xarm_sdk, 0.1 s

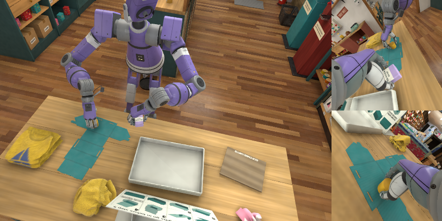R 497 -163 30, 0 0 -100, 94 33 0, 35, tips 16 21 124, 21 70 125, 4 71 125, -12 65 122. L 505 96 138, -1 1 -100, -23 97 1, 40, tips 16 -17 124, 21 -72 126, 4 -71 125, -12 -71 121. Base. Camera 1157 269 1042, -64 -3 -77, -15 99 8
right.set_servo_cartesian([496.7, -163.3, 29.9, 179.9, 0.0, 109.6])
right.set_gripper_position(307)
right.move_thumb(15.7, 20.8, 124.2)
right.move_index(21.2, 69.7, 125.5)
right.move_middle(4.4, 71.1, 125.4)
right.move_ring(-12.3, 64.6, 121.6)
left.set_servo_cartesian([505.1, 96.4, 138.0, 179.6, -0.3, -166.7])
left.set_gripper_position(354)
left.move_thumb(15.5, -17.0, 124.4)
left.move_index(21.0, -72.5, 125.8)
left.move_middle(4.1, -71.5, 125.3)
left.move_ring(-12.0, -70.8, 121.3)
base.move(0.0, 0.0, 0.0)

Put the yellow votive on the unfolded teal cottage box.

right.set_servo_cartesian([495.7, -163.4, 29.9, 179.8, 0.0, 109.5])
right.set_gripper_position(181)
right.move_thumb(15.7, 24.8, 123.2)
right.move_index(21.2, 67.6, 124.5)
right.move_middle(4.4, 69.2, 124.4)
left.set_servo_cartesian([512.4, 82.9, 132.0, 179.7, 0.2, -172.7])
left.set_gripper_position(221)
left.move_thumb(15.4, -35.1, 121.3)
left.move_index(21.1, -62.7, 123.3)
left.move_middle(4.7, -64.8, 123.4)
left.move_ring(-11.9, -69.3, 121.0)
base.move(0.0, -0.2, 0.0)
